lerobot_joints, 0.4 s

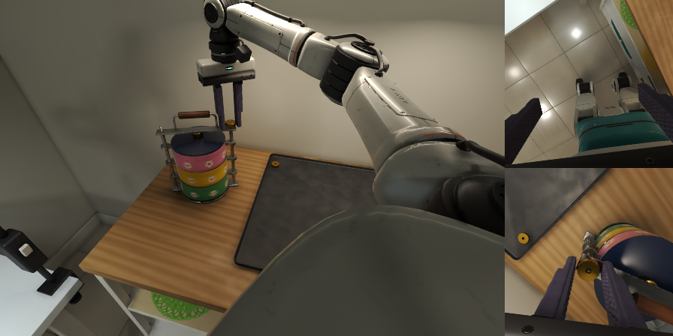R joints 96 56 -81 58 85 -104 -149, 529 -500 228, -1 0 -100, 49 87 -1, 34. L joints 139 21 -89 87 -44 109 -105, 332 68 469, 0 0 -100, 0 -100 0, 128. Torso joints 391. Base. Head -53 39. Camera 122 -68 551, 47 -62 -63, -79 -61 0
{"right_j1.pos": 96.2, "right_j2.pos": 56.2, "right_j3.pos": -81.5, "right_j4.pos": 58.3, "right_j5.pos": 85.5, "right_j6.pos": -103.7, "right_j7.pos": -149.1, "right_grip.pos": 27, "left_j1.pos": 138.7, "left_j2.pos": 21.1, "left_j3.pos": -88.7, "left_j4.pos": 87.2, "left_j5.pos": -43.6, "left_j6.pos": 108.7, "left_j7.pos": -105.4, "left_grip.pos": 100, "t1.pos": 390.6, "forward.pos": 0.0, "left.pos": 0.0, "turn_left.pos": 0.0, "pan.pos": -52.6, "tilt.pos": 39.2}

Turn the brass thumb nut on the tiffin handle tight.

{"right_j1.pos": 96.2, "right_j2.pos": 56.3, "right_j3.pos": -81.5, "right_j4.pos": 58.3, "right_j5.pos": 85.4, "right_j6.pos": -103.7, "right_j7.pos": -149.1, "right_grip.pos": 0, "left_j1.pos": 138.7, "left_j2.pos": 21.1, "left_j3.pos": -88.7, "left_j4.pos": 87.2, "left_j5.pos": -43.6, "left_j6.pos": 108.7, "left_j7.pos": -105.4, "left_grip.pos": 100, "t1.pos": 390.6, "forward.pos": 0.0, "left.pos": 0.0, "turn_left.pos": 0.0, "pan.pos": -52.5, "tilt.pos": 39.2}
